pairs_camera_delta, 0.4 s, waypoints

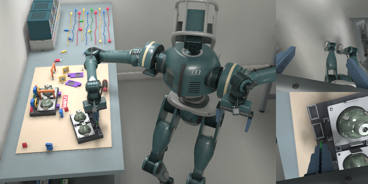R -215 140 1900, 1 79 61, -94 21 -26, 2. L 380 127 1486, 1 79 61, -88 -29 38, 110. Base. Camera 1339, -1 -79 -61

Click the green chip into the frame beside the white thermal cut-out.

R: position x=+0 y=+9 z=+7 rotation rx=+0.1 ry=+0.5 rz=-0.2 grip=-2 | L: position x=+0 y=+0 z=+0 | base forward=+0 left=+0 turn_left=+0.0
